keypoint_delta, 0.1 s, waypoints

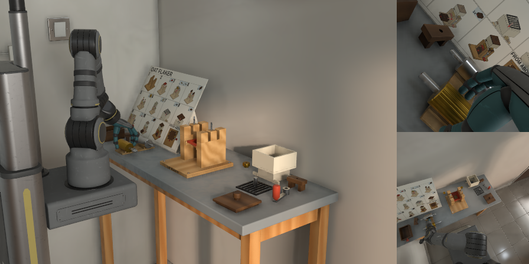R -280 582 1837, 0 100 -1, 81 0 59, 52, tips 13 7 104, 17 72 105, 3 72 105. Base. Camera 610, 0 28 96, 100 1 0

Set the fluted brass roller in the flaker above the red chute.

R500501499509501510489500494t500508500i500491500m500492500 B501499500
